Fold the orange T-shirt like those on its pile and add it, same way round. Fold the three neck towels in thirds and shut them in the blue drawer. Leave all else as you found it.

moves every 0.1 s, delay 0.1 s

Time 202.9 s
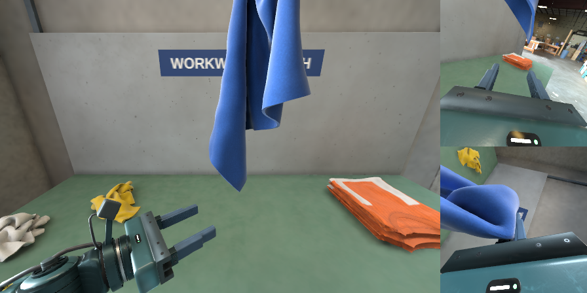C519 R510458337431534564448415490005e591495277 L493560318584496554554499416060e375572266 E500520

L514476499506507489495
L516478500506507490500
L517481502505506492500
L519484505504504494500
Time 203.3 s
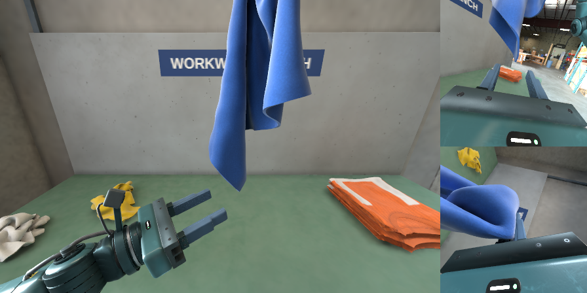C519 R510458337431534564448415490005e591495277 L500549318588477542543500410055e383581272 E500520

L520487507503502495500
L518491508502502496500
L515493508
L513495507501501498500
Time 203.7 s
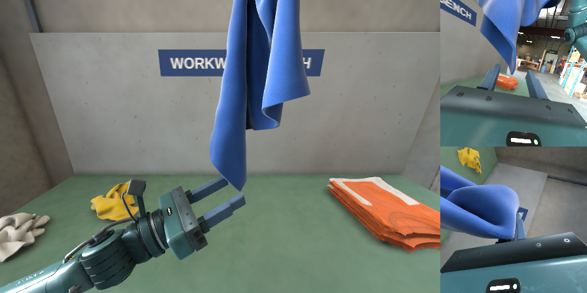C519 R510458337431534564448415490005e591495277 L508545321588471539541500409055e390585279 E500520

L511496506501501498495
L508498505
L506498503
hold
